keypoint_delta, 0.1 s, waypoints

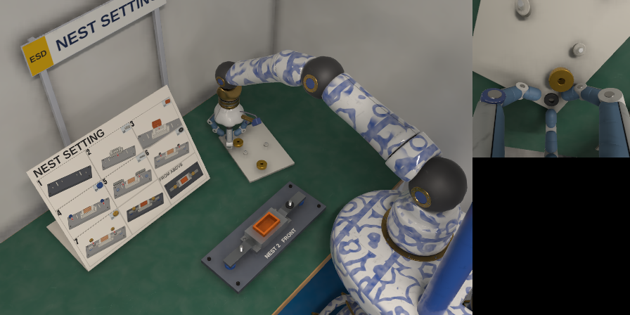R -26 1206 1143, -1 100 2, -85 0 -52, 35, tips 0 -26 133, 22 13 132, -22 12 133. Base. Camera 1214, 0 75 66, 100 0 0

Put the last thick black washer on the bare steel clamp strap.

R500502500494500496506500504t500505500i496498500m505498500 B499500500
